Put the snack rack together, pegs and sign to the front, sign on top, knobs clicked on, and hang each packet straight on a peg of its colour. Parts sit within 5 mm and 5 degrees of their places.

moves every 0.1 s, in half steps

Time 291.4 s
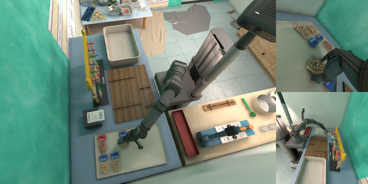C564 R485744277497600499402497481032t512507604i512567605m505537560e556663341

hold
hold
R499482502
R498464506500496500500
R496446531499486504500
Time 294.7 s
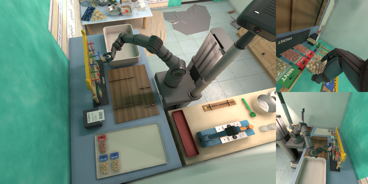C564 R444697419407528475525496403031t512508604i512567605m505537558e531648405

R463486565499500533500
R478492536
R489494517
R496496507499502504500
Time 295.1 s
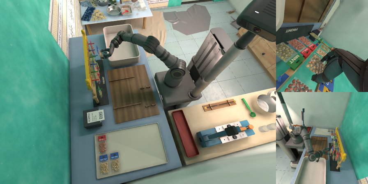C564 R440696425405518474526499403031t512508604i512567605m505537558e528654411

R499498502
hold
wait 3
R499500497
hold
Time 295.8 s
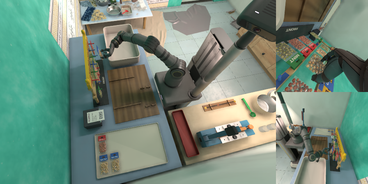C564 R440696426405517475525499403031t512508604i512567605m505537558e528654411

hold
R501500498
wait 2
R500500500
hold
R496500499
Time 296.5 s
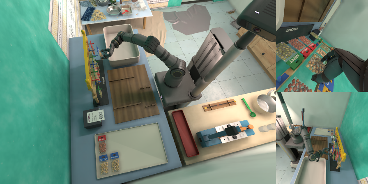C564 R440696425405517475525499403031t512508604i512567605m505537558e528654411

R494498498500498500500
R486498495501498503500
R480496494501496503500
R474496492502498501500
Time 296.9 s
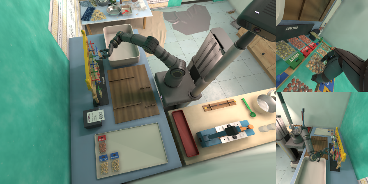C564 R438695424405516474527499404031t512508604i512567605m505537558e527655411

R470496491501498498500
R470496491502500494500
R471498493502500489500
R477500494503500488500
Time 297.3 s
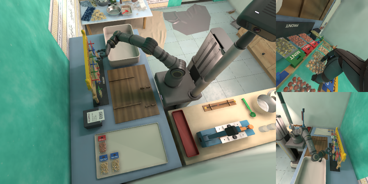C564 R433695423406520473527499404031t512508604i512567605m505537558e525658412

R483500496502500489500t499503500i501497500
R491500499503500492500t500501500i500499500
R496500499t500499500i500501500
Rt500498500
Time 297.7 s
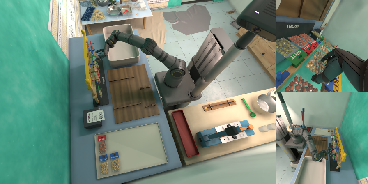C564 R432695423407524474527500404033t512507604i512568605m505537558e525659412

Rt500498500i500502500
Rt500497500i500503500
Rt500498500i500505500m500500501
Rt501500500m500500502
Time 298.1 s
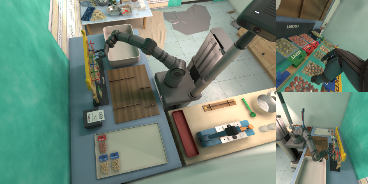C564 R432696423407524474527500404037t512505604i512572605m505537559e525659412

Ri500502500m500500503
hold
Rm500500502
hold
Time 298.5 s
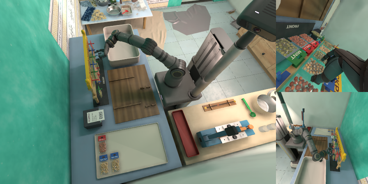C564 R432696423407524474527500404037t513505604i512573605m505536562e525659412

hold
hold
hold
hold
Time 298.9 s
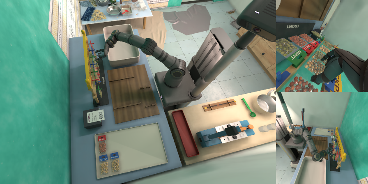C564 R432696423407524474527500404037t513505604i512573605m505536562e525659412

hold
hold
hold
hold
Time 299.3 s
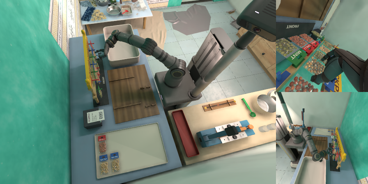C564 R432696423407524474527500404037t513505604i512573605m505536562e525659412

hold
hold
hold
R502498501i500501500
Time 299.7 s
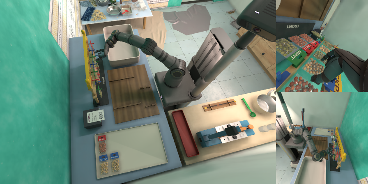C564 R432696423407524474527500404037t513505604i512573605m505536562e525659412

R512496503t499499500
R525492505498500499500i500501500
R545490494496502495500t500499500
R561490478492506490500t500501500
